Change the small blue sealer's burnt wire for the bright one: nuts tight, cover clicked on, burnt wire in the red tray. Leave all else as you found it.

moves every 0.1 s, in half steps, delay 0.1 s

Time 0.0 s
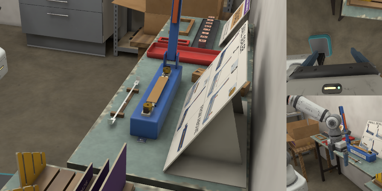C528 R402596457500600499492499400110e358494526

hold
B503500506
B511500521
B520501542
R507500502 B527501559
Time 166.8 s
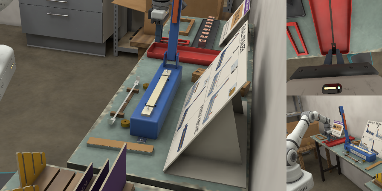C528 R521633618499600500473500404012e442545579

hold
hold
R501520496
R503542495
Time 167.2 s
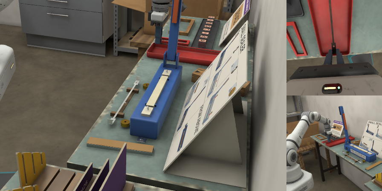C528 R521634618500600500473500404012e442546579

R501552496
R502540500
R500524500
R500514500500500498511
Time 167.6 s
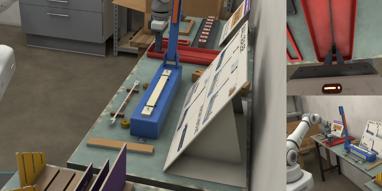C528 R521643618499600500473500404012e444549580

hold
hold
R500500500
hold
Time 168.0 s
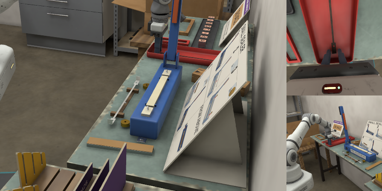C528 R521644618500600500473500404023e444550580

hold
R500468500
R499436496500500500496
R491410483502494500500
R481414461500484500500
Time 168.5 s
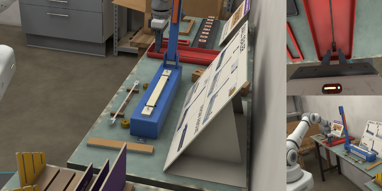C528 R521638618500600500473500404023e443547579

R465432427500472500500
R451454397500460500500
R442474378500452502500
R441482374500450502500
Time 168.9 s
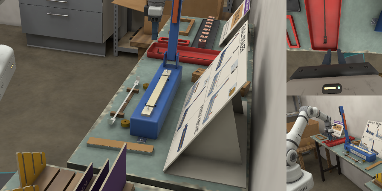C528 R515625605501600500490500400019e436531571

R445490374498450500500
R449490371500448500500
R452492368500448500500
R458496367500448500500
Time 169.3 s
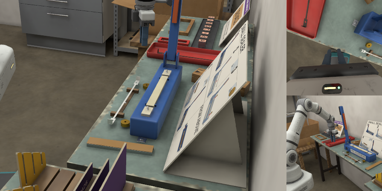C528 R503622576500600501530501405019e425515554

R464498364498446500500
R470500363498444500500
R476502362498444500500
R478504364500444500500
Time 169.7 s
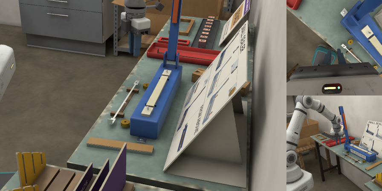C528 R497621552500600501559500419019e420511545

R478504364500446500500
R478504364500446500500
R479508368498446500500
R480518378498450500500
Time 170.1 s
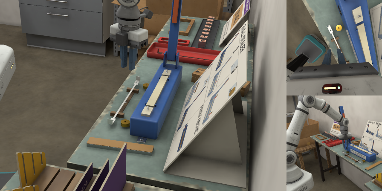C528 R493622525500600501584500446019e418509534

R485534403498460500500
R490548433500472500500
R496550466
R498542486
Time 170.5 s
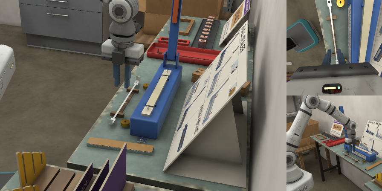C528 R490628505500600501596500472019e420512524

R498524498498498498500
hold
hold
hold
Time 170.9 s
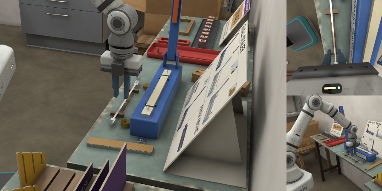C528 R489634503500600500597500475019e422514523

hold
R502518502500502500495
R504536501
R502544502
R502534502
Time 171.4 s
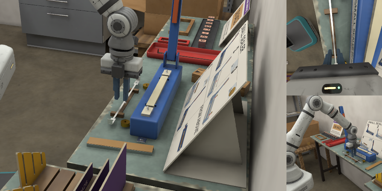C528 R490637503500600500596500474014e424516522

R498522502
R500512500
hold
hold
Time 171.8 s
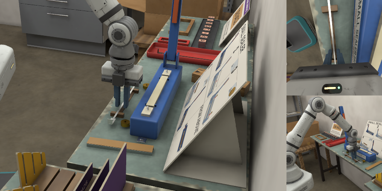C528 R490643504500600500596500474014e427518522

R500500500500500500485
hold
hold
hold
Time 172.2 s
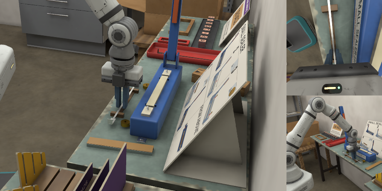C528 R490643503500600500596500474004e427518522

hold
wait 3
R500480500
R500456500
R500428500
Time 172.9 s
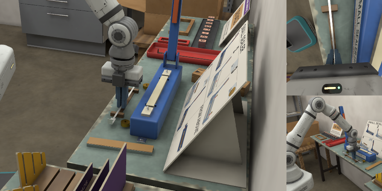C528 R490641503500600500596500474003e425517522

R506414499
R525418494
R546434486
R570460480
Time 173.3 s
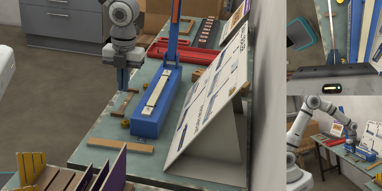C528 R492627503501600500596499474003e420512524

R585482475
R583498477
R572506481
R549512487
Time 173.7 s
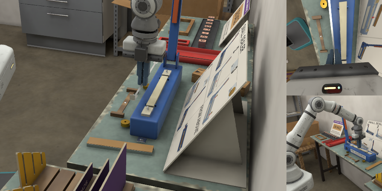C528 R509622498500600500596500474003e430522521

R529516491
R511514496
hold
hold
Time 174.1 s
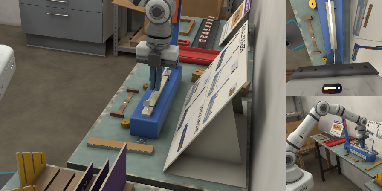C528 R514624497500600500596500474003e433525520

R500500500
hold
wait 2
R498502500500498500500
R498506500
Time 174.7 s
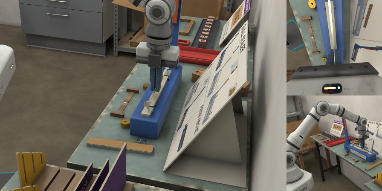C528 R514624497500600500596500474003e434525520

R498510500
R500512500
R500512500
R500512500
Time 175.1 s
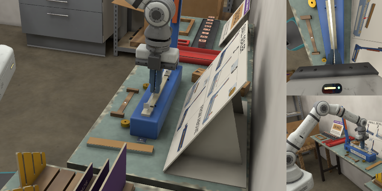C528 R514626497500600500597500474003e434526520

R500510500
R500508500
R500504500
hold
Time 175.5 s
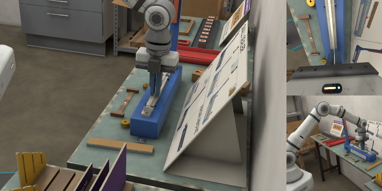C528 R514628497500600500597500474003e435527519

hold
R500500500500500500510
hold
hold
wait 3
